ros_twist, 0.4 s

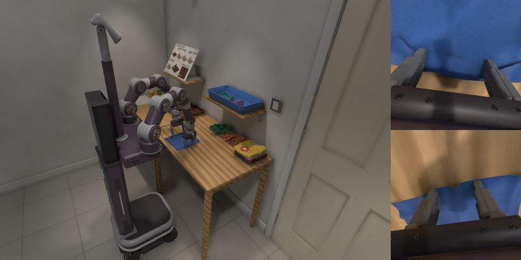R 428 -10 14, 0 6 -100, -100 -1 0, 57. L 438 165 17, 0 -34 -94, -100 0 0, 94. Base. Camera -294 -1190 951, 48 72 -50, 84 -54 2

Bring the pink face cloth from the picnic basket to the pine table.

right_twist: {linear: {x: 0.000, y: 0.000, z: 0.000}, angular: {x: 0.00, y: 0.00, z: 0.00}}
right_gripper: {position: 0.056}
left_twist: {linear: {x: 0.000, y: 0.036, z: 0.000}, angular: {x: 0.00, y: 0.00, z: 0.00}}
left_gripper: {position: 0.094}
cmd_vel: {linear: {x: 0.000, y: 0.000}, angular: {z: 0.000}}
